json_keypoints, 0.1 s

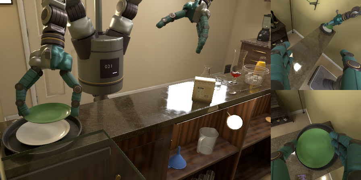R 792 -550 114, 46 -25 -85, -34 -94 10, 142, tips 0 -92 232, 37 67 234, 0 78 235, -37 94 234. L 688 146 324, 27 -77 -58, -77 -53 34, 202, tips 0 120 232, 37 -117 234, 0 -117 234, -37 -117 234. Camera 1564 -679 525, -77 50 -40, 52 85 5
{"right": {"points": [737.3, -519.4, 215.9, 819.4, -474.0, 105.6, 765.0, -625.8, 121.6], "thumb": [0.0, -92.2, 231.8], "index": [36.8, 67.4, 234.4], "middle": [0.0, 78.2, 234.7], "ring": [-36.8, 94.3, 233.7]}, "left": {"points": [655.1, 238.0, 394.3, 601.9, 86.8, 362.5, 773.2, 205.1, 286.3], "thumb": [0.0, 119.6, 231.8], "index": [36.8, -116.9, 234.5], "middle": [0.0, -116.9, 234.5], "ring": [-36.8, -116.9, 234.5]}}

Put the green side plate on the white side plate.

{"right": {"points": [736.7, -539.0, 198.3, 817.2, -502.6, 88.6, 765.3, -639.8, 104.2], "thumb": [0.0, -76.2, 233.0], "index": [36.9, 67.1, 234.4], "middle": [0.0, 67.7, 234.6], "ring": [-36.9, 78.4, 235.7]}, "left": {"points": [655.3, 237.8, 394.0, 602.0, 86.7, 362.4, 773.4, 204.7, 286.0]}}
